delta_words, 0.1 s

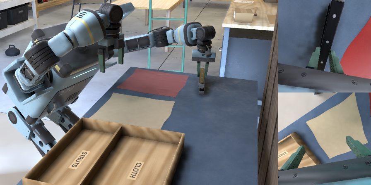R -103 480 1363, 0 100 0, 55 0 83, 110. L 318 631 1668, 0 100 0, -99 0 17, 25. Base. Camera 1497, 0 40 92, 100 -1 0

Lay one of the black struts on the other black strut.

R right 0 L right 3 down 12 near 1 tipaway 0 close 8
